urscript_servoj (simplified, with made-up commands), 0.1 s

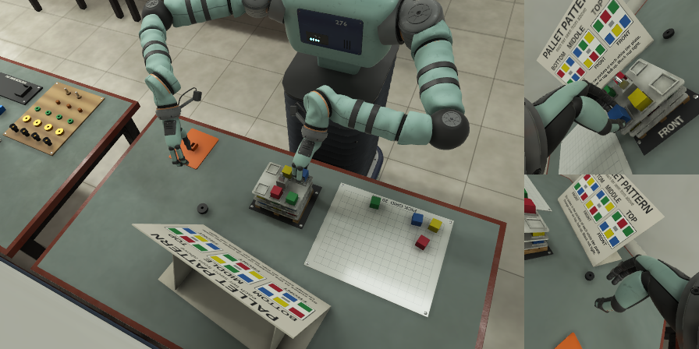R joints 66 76 -54 105 94 -60 46, 560 -249 149, -5 14 -99, 94 33 0, 38, tips 12 13 105, 18 64 105, 3 64 105. L joints 79 46 -69 122 78 -110 125, 477 64 116, 0 0 -100, -100 2 0, 20, tips 13 -22 105, 18 -54 105, 4 -55 105. Torso joints 205. Base. Camera 1018 314 1008, -46 -32 -83, -44 89 -11
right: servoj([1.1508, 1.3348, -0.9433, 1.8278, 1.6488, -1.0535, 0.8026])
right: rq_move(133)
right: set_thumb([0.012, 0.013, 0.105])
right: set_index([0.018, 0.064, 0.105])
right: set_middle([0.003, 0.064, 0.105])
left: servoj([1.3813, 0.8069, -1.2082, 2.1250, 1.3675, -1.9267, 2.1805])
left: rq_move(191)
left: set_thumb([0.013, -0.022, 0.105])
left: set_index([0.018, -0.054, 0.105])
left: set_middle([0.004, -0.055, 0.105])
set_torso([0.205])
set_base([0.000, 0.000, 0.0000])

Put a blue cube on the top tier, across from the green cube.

right: set_thumb([0.013, 0.013, 0.105])
right: set_index([0.018, 0.065, 0.105])
left: servoj([1.3651, 0.8116, -1.2075, 2.1263, 1.3405, -1.9170, 2.1926])
left: rq_move(239)
left: set_thumb([0.014, -0.035, 0.101])
left: set_index([0.018, -0.046, 0.102])
left: set_middle([0.004, -0.051, 0.103])
set_base([0.000, 0.000, -0.0001])
